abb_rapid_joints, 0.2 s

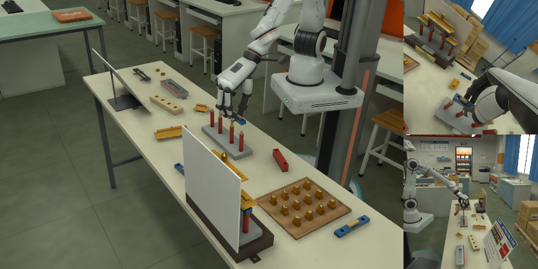R joints -43 4 123 -44 26 48, 479 350 155, -1 0 -100, 94 34 -1, 15, tips 21 46 177, 34 82 178, 9 83 178, -14 60 79, -31 59 72. Torso joints 476. Base. Camera 788 1483 781, -14 -84 -52, -98 18 -2
MoveAbsJ [-43.0,4.1,123.3,-43.9,25.9,47.9], vmax, fine, tool0;
g_MoveTo 14.7;
Set_thumb [21.4,46.4,177.2];
Set_index [33.7,82.3,178.3];
Set_middle [8.6,82.5,177.7];
Set_ring [-14.1,60.2,79.4];
Set_little [-31.2,59.4,72.4];
Set_torso [476.1];
Set_base [0.0,0.0,0.0];

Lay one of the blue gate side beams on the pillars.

MoveAbsJ [-43.0,5.1,123.9,-46.0,24.3,51.0], vmax, fine, tool0;
g_MoveTo 0.2;
Set_thumb [23.4,63.8,172.2];
Set_index [31.8,72.3,175.3];
Set_middle [8.1,75.8,174.9];
Set_ring [-14.2,60.5,79.0];
Set_little [-30.3,58.8,72.2];
Set_base [0.1,-0.2,0.0];
